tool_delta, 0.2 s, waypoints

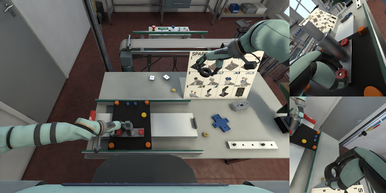R 251 377 383, 0 100 0, -87 0 50, 38, tips 13 13 104, 18 63 105, 3 64 105. L -129 629 216, 7 100 0, -80 5 -60, 26, tips 15 -20 104, 20 -59 105, 5 -60 105. Base. Head 0 54. Camera 718, 0 82 57, 100 0 0

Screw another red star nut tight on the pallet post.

R501500499500500500485t501517497i499490498m501494498 L500500499500500486503t499502500i500498500m500498500 B500500500
